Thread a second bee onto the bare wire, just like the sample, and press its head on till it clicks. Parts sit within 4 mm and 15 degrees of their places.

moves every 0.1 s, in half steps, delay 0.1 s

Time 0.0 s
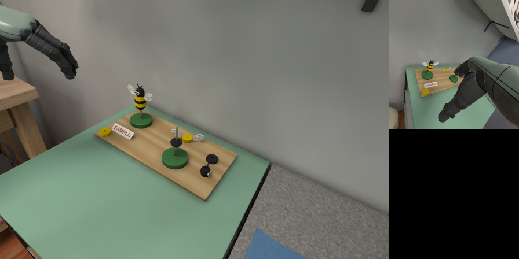C537 R419557367514597521597482518115t519487648i527625649m505626650r484626645e379573290

hold
B505500500
B517500500
B530500500
B539500499
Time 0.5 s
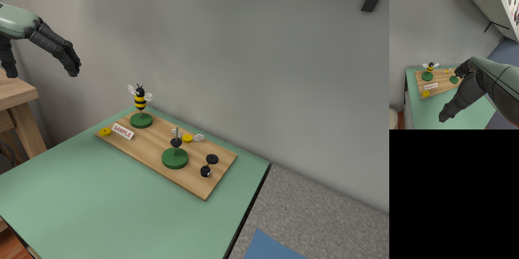C537 R421556370514597521597482518115t519487648i527625649m505626650r484626645e381573292

B541500499
B535500500
B523500500
hold
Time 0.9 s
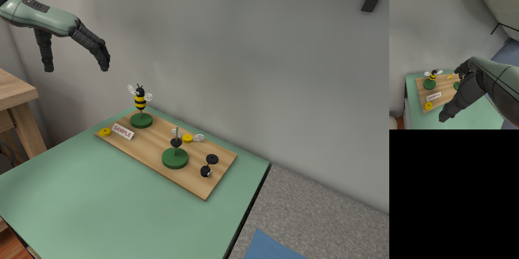C537 R433557385514597520597483518115t519487648i527625649m505626650r484626645e391573306

hold
hold
hold
hold
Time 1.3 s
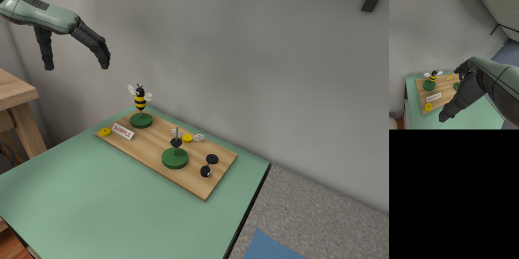C537 R432556384514597521597482518115t519487648i527625649m505626650r484626645e393573307

hold
R499498498i498500500m500489500r500496501
Ri496500500m500459491r500473498
Ri494500499m501435465r501433476
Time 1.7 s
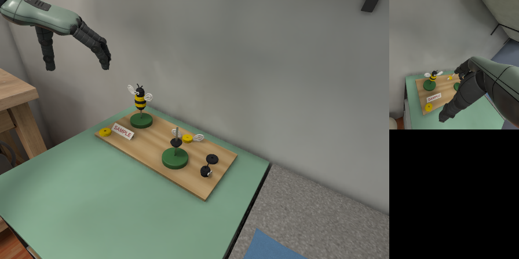C537 R433556384514597521597482518115t519487648i526625649m505618650r484623646e393573307

Ri494500499m503443447r502430446
Rm501470456r503457440
Rm500494477r502488459
Rm501499490r501501486
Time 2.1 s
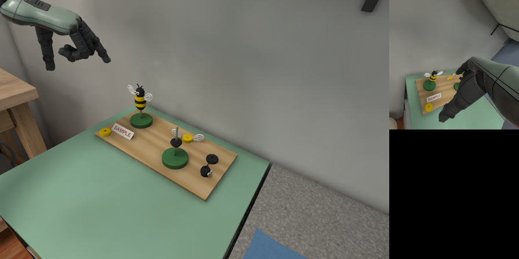C537 R433557384514597521597482518083t519487647i520625648m507553597r486548589e393573307

Rr500500495
hold
Rr500499499
hold
hold
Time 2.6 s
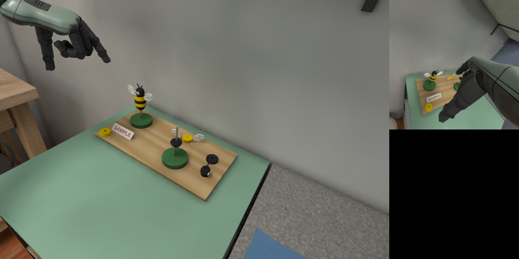C537 R433556384514597521597482518083t519487647i519625648m508553590r487548580e393573307

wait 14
R504504502501488497500t500501500i500496501
R507510507501476494500t500504501i500489502
R511512510502466492500t500507501i500487502
R511510510505458489500t500509501i500487501
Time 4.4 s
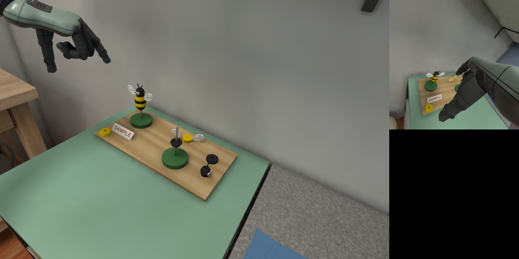C537 R433558385514596522594480526079t520489648i519620649m508553590r487548580e394575305

R507510507506450487500t500510500i500489500
R504508507505446482500t500511500i500489500
R501504504506444480500t500511500i500490500
R496502501506444480500t500511500i500496500
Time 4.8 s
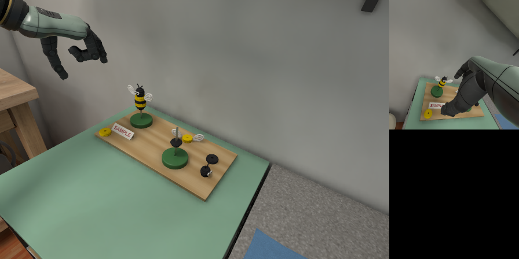C537 R435560388515594530576470558058t520501649i519604650m508553590r487548580e398582296

R494498499506444477500t500511500i500496500
R494496499504444473500t500503500i500495500m500500499r500500499
R494496499501446473500t501515499i502481498m500500496r500501497
R497500499499446472500t500501500i500499500m500500499r500501500
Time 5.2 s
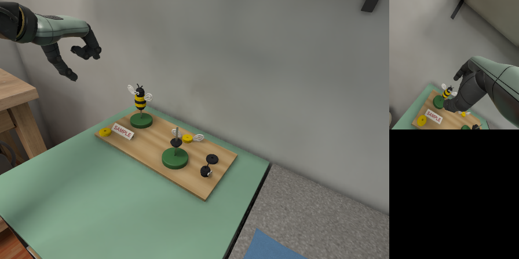C537 R434559388517590539538457582043t520513649i519597650m508553590r487548580e403588288

R501502502496446472500t500502500i500502500m500500501r500500501
R504506502495448470500i499509500
R505512504495448470500
R505520504494448468500i500502500
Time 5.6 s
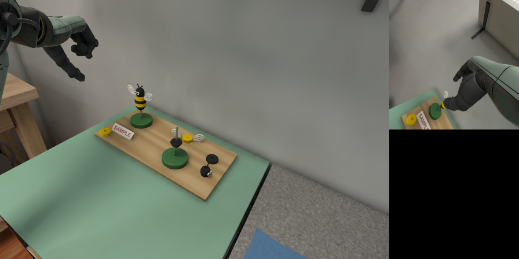C537 R434560389521587544493457590037t520517649i520594650m508553589r487549580e409588285

R508530504494450466500
R509538503494452466500
R508550504491452465500
R505562504491452465500
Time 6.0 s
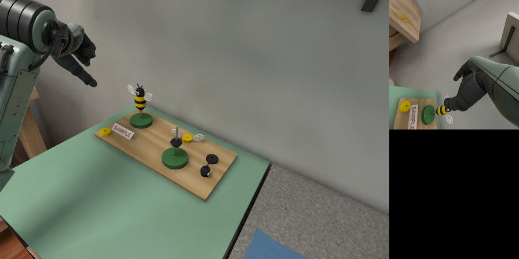C537 R436566390526583549449469580039t520517649i520596650m508553590r487548580e414587285

R503578505492452467500
R502590506495454470500
R501596504496462476500
R499594503496472483500
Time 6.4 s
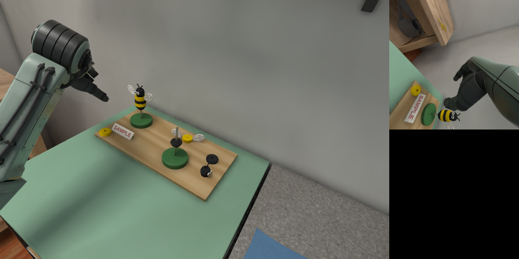C537 R436583391528579555418490556039t520517649i520596650m508553590r487548580e415587284

R498586501498482489500
R499574498501488494500
R498562497501494497500
R498550497499498498500
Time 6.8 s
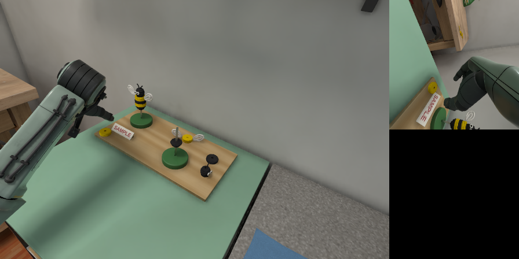C537 R436602392526577558409499542039t520517649i520596650m508553590r487548580e414590280

R499538498
R501528497
R501514497
hold
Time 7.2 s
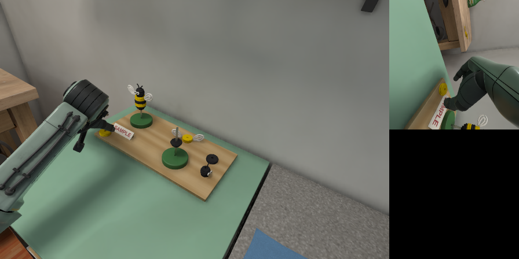C537 R436611391526577558409500541039t520517649i520596650m508553590r487548580e412591278

hold
R501510504t500502500i500498500
R502520506t500505500i500495500
R504522507
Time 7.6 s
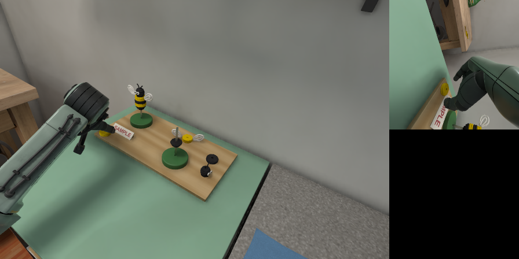C537 R436613392526577558409500541038t520517649i520595650m508553590r487548580e412592277

R504518507t500504500i500495500
R502512503t500504500i500496500
R501508502i500496500
R501504502t500504500i500496500
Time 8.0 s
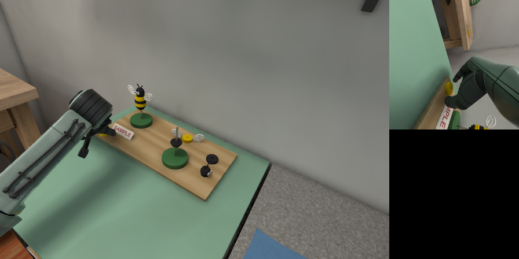C537 R437617393526577558409500541030t520522649i520589650m508553590r487548580e412591278

Rt500504500i500496500
R500500500t500504500i500496500
Rt500504500i500496500
Rt499504500i500496500
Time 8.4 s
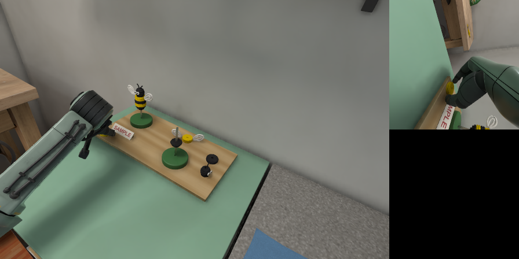C537 R437618393526577558409500541023t520527649i520585650m508553590r487548580e412591278

Rt499500500i500499500
Rt500501500i500499500m500500499r500500499
Rm500500498r500500498
R500498500t501503499i500497499m500500497r500500497
R502484499
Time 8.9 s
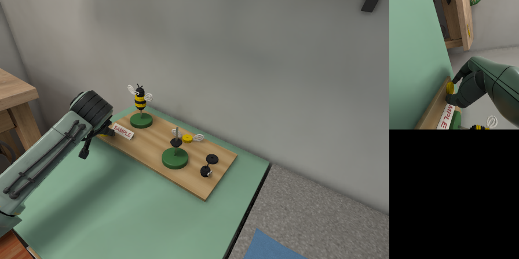C537 R437618393526577558409500541021t519528649i520584650m508553589r487549579e412591278

R506466498
R517452493500504500500i500498500
R528446489500510500500
R543440481500514500500m500500499
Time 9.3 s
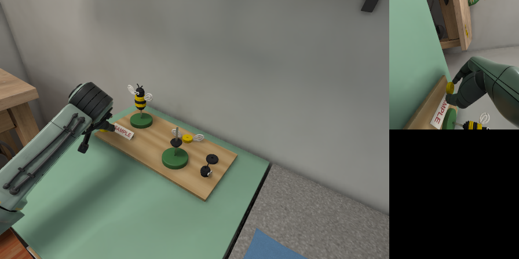C537 R439611392527577558409500542020t520528648i520583650m508553587r487548577e414591279

R557434477500516500500
R566438473500518500500
R572442472500522500500
R575448472498524501500
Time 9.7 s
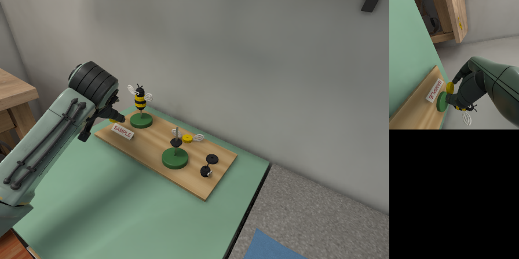C537 R451597387534577555415500553020t520529648i520583650m508553586r487548577e418589279

R577454471498524501500
R580462469499524498500
R583468467499524498500
R583474467500522500500
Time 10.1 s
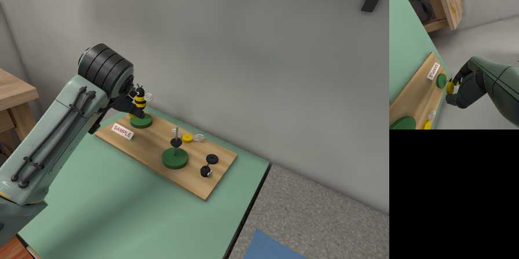C537 R469587380543577547426500567020t520529648i520583650m508553586r487548577e425586279

R580484469500518500500
R571492473499516498500
R561496477499512498500
R552500480500508500500
